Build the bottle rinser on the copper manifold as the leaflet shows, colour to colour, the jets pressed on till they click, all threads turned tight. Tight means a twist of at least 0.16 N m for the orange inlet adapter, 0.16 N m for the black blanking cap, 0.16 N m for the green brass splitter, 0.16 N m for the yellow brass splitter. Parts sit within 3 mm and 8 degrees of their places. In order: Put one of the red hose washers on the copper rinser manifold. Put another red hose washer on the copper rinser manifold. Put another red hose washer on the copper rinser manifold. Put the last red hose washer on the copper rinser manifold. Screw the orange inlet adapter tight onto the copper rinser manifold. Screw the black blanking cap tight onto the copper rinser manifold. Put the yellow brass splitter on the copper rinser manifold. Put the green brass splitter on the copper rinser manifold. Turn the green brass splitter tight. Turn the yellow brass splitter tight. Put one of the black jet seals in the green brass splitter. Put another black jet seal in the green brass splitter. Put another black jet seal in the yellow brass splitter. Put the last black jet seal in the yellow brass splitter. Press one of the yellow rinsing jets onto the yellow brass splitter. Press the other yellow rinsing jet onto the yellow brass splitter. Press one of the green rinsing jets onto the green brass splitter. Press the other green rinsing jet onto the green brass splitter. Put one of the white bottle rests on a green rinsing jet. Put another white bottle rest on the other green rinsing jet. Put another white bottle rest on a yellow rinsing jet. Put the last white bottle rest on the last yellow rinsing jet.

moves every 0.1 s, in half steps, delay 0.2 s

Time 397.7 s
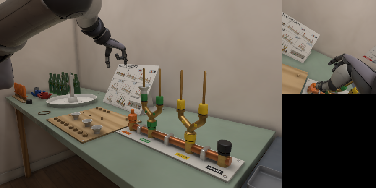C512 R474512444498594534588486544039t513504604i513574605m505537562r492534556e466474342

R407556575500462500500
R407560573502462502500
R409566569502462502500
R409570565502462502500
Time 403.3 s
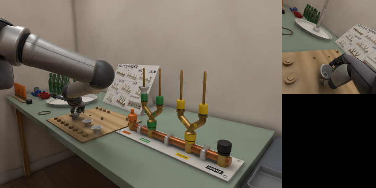C512 R415578483472593522529487595017t513517604i513558604m505537559r492534553e467518396

Rr500500498
hold
Rt500509499m500500498r500500498
R500494500
R500482500
R498466500m500501498r500501498
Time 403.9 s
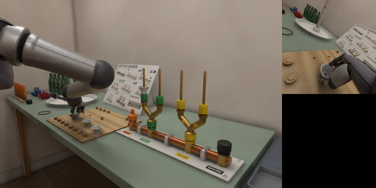C512 R415578483472593522529487595017t513518604i513558605m505537555r492534550e467518396

R498452500
R504436496
R514422488500502498500
R532410479500506498500r500501499
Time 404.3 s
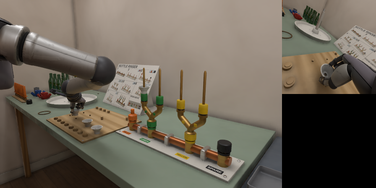C512 R415572483472593522529487595017t513518604i513558605m505538553r492535548e468515396

R553404465500510500500
R569404455500514500500
R579406447500516500500
R583412443500516500500
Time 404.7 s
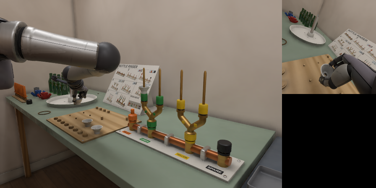C512 R422556479473593523533486593017t513518604i513558605m505538553r491536547e473505391

R585416441500518500500
R587420441500518500500
R589422441498520500500
R593426439498520498500
